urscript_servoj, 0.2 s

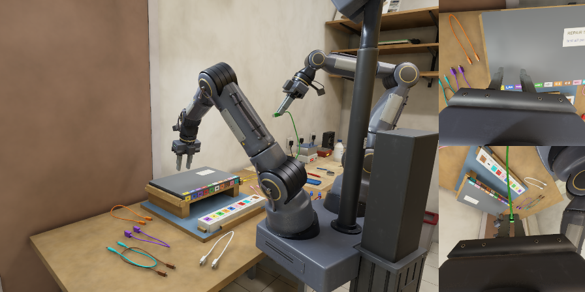R joints -58 -6 -6 102 -6 68 168, 284 4 456, 24 48 -84, -90 44 0, 9. L joints 10 28 10 90 -33 50 19, 553 283 207, 26 3 -97, 9 -100 0, 36. Torso joints 585. Base. Camera -485 773 543, 82 -53 -21, -54 -84 2
servoj([-1.0159, -0.1102, -0.0989, 1.7842, -0.1101, 1.1897, 2.9292]) # right
rq_move(235) # right
servoj([0.1735, 0.4909, 0.1667, 1.5651, -0.5741, 0.8777, 0.3363]) # left
rq_move(172) # left
set_torso([0.585])
set_base([0.000, 0.000, 0.0000])

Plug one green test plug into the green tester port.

rq_move(255) # right
set_base([0.000, 0.000, -0.0001])
